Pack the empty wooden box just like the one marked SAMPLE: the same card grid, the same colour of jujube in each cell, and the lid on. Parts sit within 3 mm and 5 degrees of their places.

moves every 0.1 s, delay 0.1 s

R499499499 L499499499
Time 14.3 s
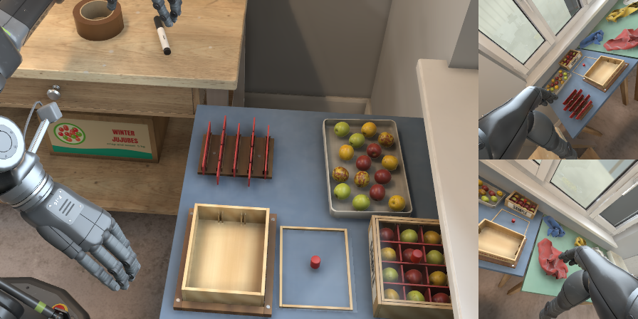C549 R453691373500600500593500464096t515488623i521606624m504606625r487607622l472604602e404651307 L459674490500600500407500536096t515512623i521394624m504394625r487393622l472396602e407685538

hold
Li501500500r500511501l500502501
Li502500500m501500500r500542494l502524507
Li502500500m502500500r502563467l506554496
Lr503549448l507560468
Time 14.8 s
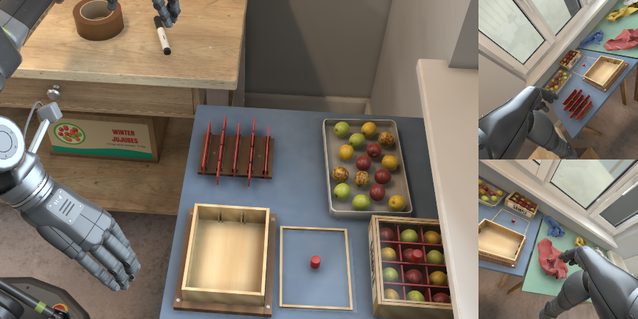C549 R453691373500600500593500464096t515488623i521606624m504606625r487607622l472604602e404651307 L459674490500600500407500536096t515512623i523395624m505394625r488439612l474425609e407685538

Ll505537455
Ll501510466
hold
Li500502501r500499495l500499494
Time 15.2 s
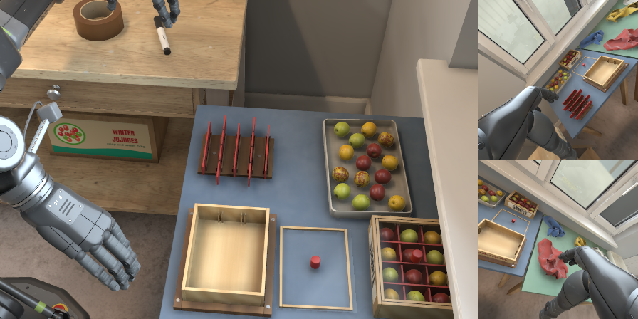C549 R453691373500600500593500464096t515488623i521606624m504606625r487607622l472604602e404651307 L459674490500600500407500536096t515512623i523394624m506394625r490460570l478462563e407685538

R496499494500501500500 L502504498500499500500t500494501i500509501m500506500
R491499485500502500500 L508513496500498500500t500489501i500514501m500512500
R487499475500504500500 L514524494500497500500t500488501i501512500m500512500e495509502
R484499467500505500500 L519533492500496499500t500487500i501510500m500512500
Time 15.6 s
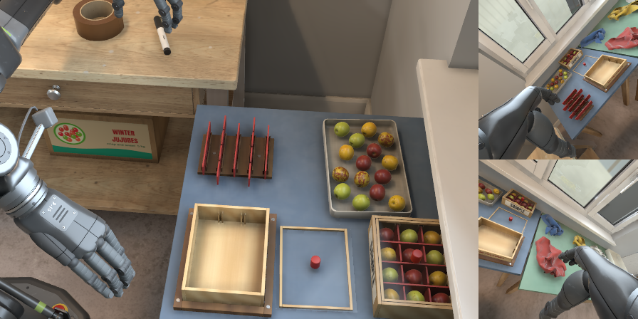C549 R451691369500600500593500462096t515488623i521606624m504606625r487607622l472604602e402651305 L461678489499600500406500534084t515504624i523407626m506403625r490459566l479461560e406686538

R484499468500504500500 L523538490500495499500t500488500i500511500m500512500
R487499474500503500500 L525540490500494500500t500487500i500511500m500512500
R491500484500503500500e492502493 L526542490500494500500t500488500i500511500m500512500e502511499
R496500493e495499496 L526543490500494499500t500489500i500512500m500512500e506513498
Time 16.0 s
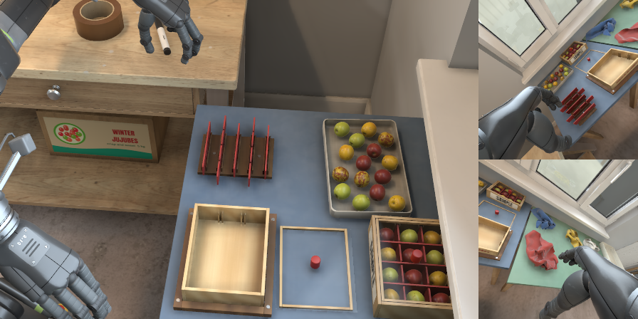C549 R445691357500600500590500457096t515488623i521606624m504606625r487607622l472604602e394654295 L472695485499600500404499527054t515488624i524420626m506418625r490459566l479461560e403689539

L527543490500494499500t500490500i500513500m500512500e505506498
L526544490501494499500t500491500i500513500m500512500e506502498
L525542489501494499500t500490500i500506500m500512500e509499498
L524544490500494499500t500490500i500505500m500505500e512498496
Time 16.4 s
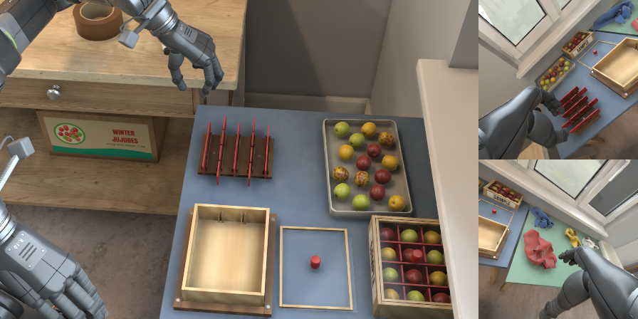C549 R445691356500600500590500456096t515488623i521606624m504606625r487607622l472604602e392653294 L483714481499600500402499518026t515476624i524436626m506434626r490459566l479461560e406692538

L521543492500494499500t500496500m500504500
L518543493500494499500t500496500
L512537495500495499500t500497499i499503499m500503499
L507530497500496499500t500494499i499504499m500504499r500500497l501499498
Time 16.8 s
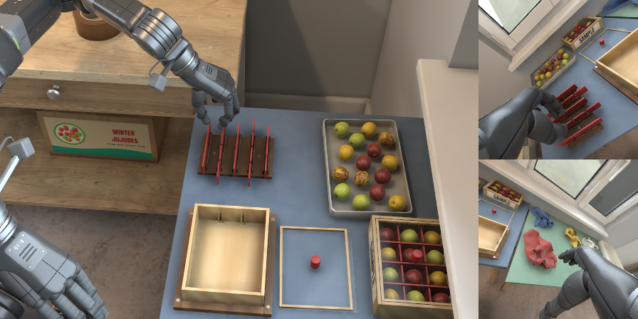C549 R445692356500600500590500456096t515488623i521606624m504606625r487607622l472604602e392653294 L492735478499600500400499509013t515468624i524440626m506440625r490459566l479461560e412689536

L503518498t500499500i500500499m501500500r500501500l500499500
L500507499i501498500r500500501
Ll500500501
hold
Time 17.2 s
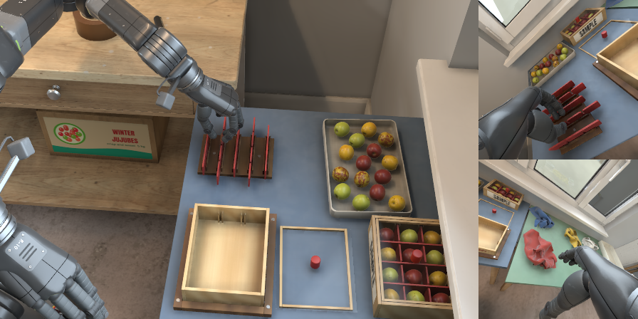C549 R445692356500600500590500456096t515488623i521606624m504606625r487607622l472604602e392653294 L493740477500600500400500508011t515466624i524440625m507440625r490460566l478460559e413689536

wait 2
L499498499
R498498499 L499497499
hold
L499497499
R498499499
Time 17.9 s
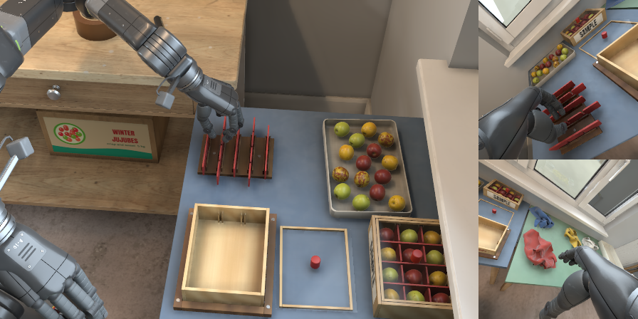C549 R445691356500600500590500456096t515488623i521606624m504606625r487607622l472604602e392653294 L493740477500600500400500508012t515467624i524440625m507440625r490460566l479461560e413689536

hold
L499500500
L499505500
L499510500500499500500
L500512500
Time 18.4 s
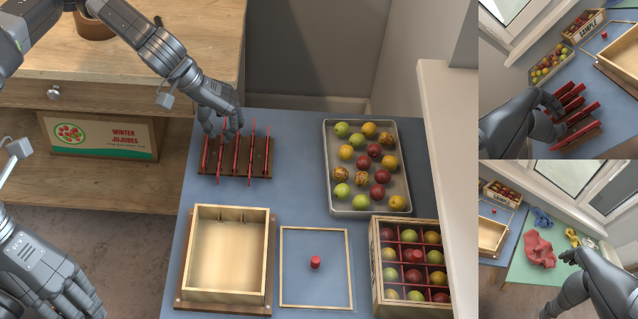C549 R445691356500600500590500456096t515488623i521606624m504606625r487607622l472604602e392653294 L493741477500600500400500507012t515467624i524440625m507440625r490460566l479461560e413689536

L500512501
L500511500e499504499
L499509500
L499504499
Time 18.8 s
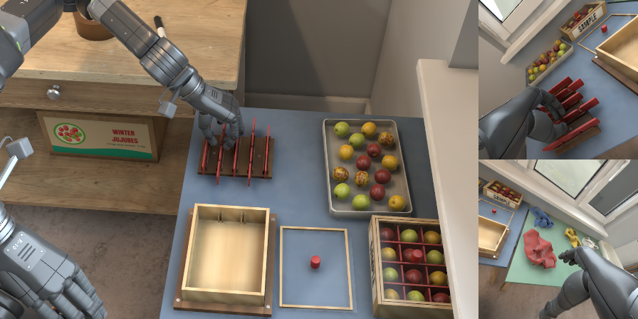C549 R445691356500600500590500456096t515488623i521606624m504606625r487607622l472604602e392653294 L494746477500600500400500507012t515467624i524440625m507440625r490460566l479461560e414689535

hold
hold
Lt500498500i499501500m499501500
Lt500496500i499503499m499503499
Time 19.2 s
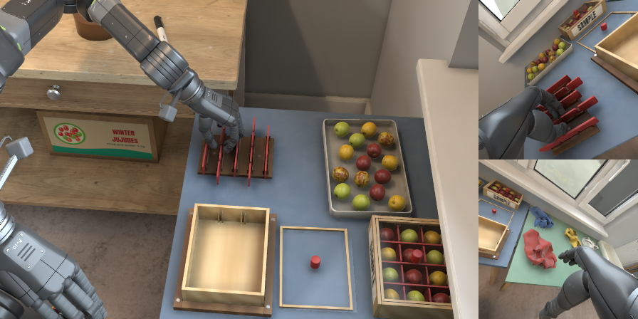C549 R445691356500600500590500456096t515488623i521606624m504606625r487607622l472604602e392653294 L494748477500600500400500507012t515467624i524440625m507440625r490460566l479461560e414690535

Lt500496499i499503499
Lt500495499i499503499m499503499
Lt501495499i499503499m499503499
Lt501496499i499503499m499503498
